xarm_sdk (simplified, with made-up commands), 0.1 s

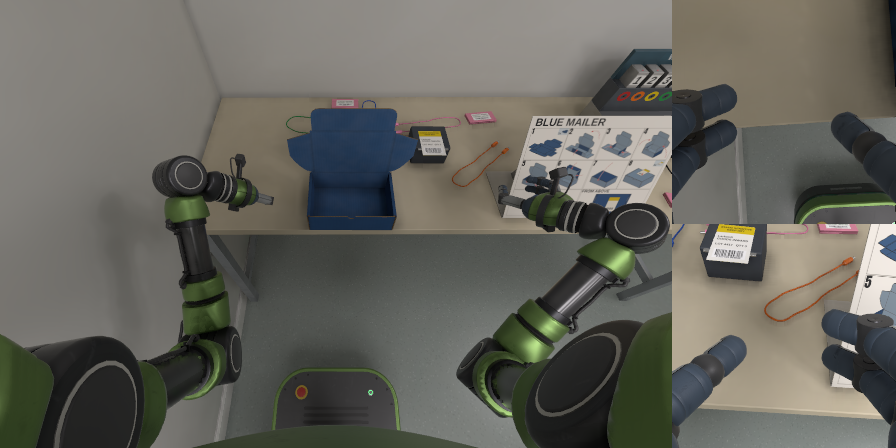R 540 -426 1033, 87 0 -50, 9 -98 15, 44, tips 0 -31 145, 12 30 147, -12 30 147. L 563 220 957, 50 1 -87, -15 -99 -9, 55, tips 0 37 146, 12 -35 147, -12 -36 147. Base. Head 0 58. Camera 102 -1 1576, 53 0 -85, 0 -100 0
right.set_servo_cartesian([540.1, -425.7, 1033.0, 163.0, -58.4, 19.9])
right.set_gripper_position(297)
right.move_thumb(0.0, -31.2, 145.4)
right.move_index(11.5, 30.1, 146.6)
right.move_middle(-11.5, 30.0, 146.8)
left.set_servo_cartesian([563.4, 220.1, 956.7, -174.1, -29.2, -11.3])
left.set_gripper_position(374)
left.move_thumb(0.0, 37.0, 145.5)
left.move_index(11.5, -35.4, 146.8)
left.move_middle(-11.5, -35.7, 146.7)
base.move(0.0, 0.0, 0.0)
head.move(0.1, 58.1)

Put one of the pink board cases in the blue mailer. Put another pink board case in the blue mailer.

right.set_servo_cartesian([539.4, -425.9, 1033.3, 163.0, -58.4, 19.9])
right.set_gripper_position(299)
right.move_thumb(0.0, -30.7, 145.4)
right.move_index(11.5, 30.0, 146.6)
right.move_middle(-11.5, 30.2, 146.8)
left.set_servo_cartesian([562.7, 219.8, 957.2, -174.1, -29.2, -11.3])
left.set_gripper_position(375)
left.move_thumb(0.0, 37.1, 145.5)
left.move_index(11.5, -35.8, 146.9)
left.move_middle(-11.5, -35.6, 146.8)
base.move(3.5, 0.4, 0.0)
head.move(0.0, 58.0)
